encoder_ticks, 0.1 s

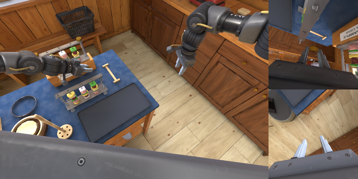R joints 91 16 -106 69 -76 7 -143, 613 -183 221, 0 0 -100, 96 29 0, 45. L joints 81 63 -116 104 -11 -11 -95, 581 339 190, 59 -40 -70, 56 83 0, 31. Torso joints 874. Base. Head 7 58. Camera 119 9 756, 53 6 -85, 12 -99 0
3088,2230,841,2834,1185,2124,417,45,2971,2763,728,3230,1922,1919,964,31,874,0,0,2048,2128,2708

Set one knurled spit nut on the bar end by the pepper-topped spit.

3088,2231,842,2839,1184,2123,420,45,2974,2712,741,3198,1905,1941,965,16,874,0,0,2048,2127,2708
